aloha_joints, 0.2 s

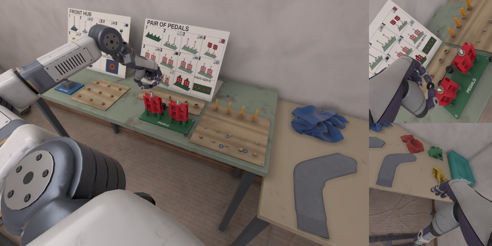R joints 62 101 -41 120 -89 71 -156, 425 -440 254, 0 0 -100, 100 0 0, 96, tips 15 -12 123, 21 106 124, 4 106 125, -13 107 122, -28 104 102. L joints 113 110 -103 107 91 -64 -10, 395 561 142, 0 1 -100, -99 11 0, 5, tips 18 -32 106, 18 -60 108, 7 -44 65, -10 -42 58, -22 -41 52. Torso joints 678. Base. Head 47 46. Camera 105 59 535, 47 51 -72, 74 -68 0
[1.967, 1.928, -1.791, 1.871, 1.585, -1.119, -0.174, 0.05, 0.018, -0.032, 0.106, 0.018, -0.060, 0.108, 0.007, -0.044, 0.065, -0.010, -0.042, 0.058, -0.022, -0.041, 0.052, 1.081, 1.761, -0.721, 2.100, -1.559, 1.244, -2.720, 1.00, 0.015, -0.012, 0.123, 0.021, 0.106, 0.124, 0.004, 0.106, 0.125, -0.013, 0.107, 0.122, -0.028, 0.104, 0.102, 0.678, 0.000, 0.000, 0.000, 0.828, 0.800]

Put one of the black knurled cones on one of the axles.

[1.966, 1.926, -1.793, 1.868, 1.590, -1.119, -0.178, 0.02, 0.018, -0.034, 0.105, 0.018, -0.057, 0.107, 0.007, -0.044, 0.066, -0.010, -0.042, 0.059, -0.021, -0.040, 0.054, 1.081, 1.762, -0.722, 2.100, -1.559, 1.243, -2.720, 1.00, 0.015, -0.012, 0.123, 0.021, 0.106, 0.124, 0.004, 0.106, 0.125, -0.013, 0.107, 0.122, -0.028, 0.104, 0.102, 0.678, 0.000, 0.000, 0.000, 0.827, 0.800]
